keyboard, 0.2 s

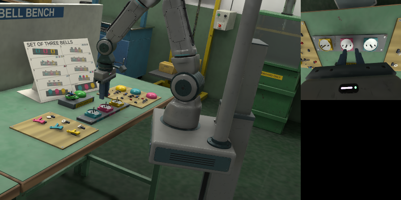R -126 512 1470, 5 100 8, -40 10 -91, 25. Base. Camera 595, 5 32 94, 99 -15 0

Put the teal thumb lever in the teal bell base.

> a22 s43 i2 q1 l2
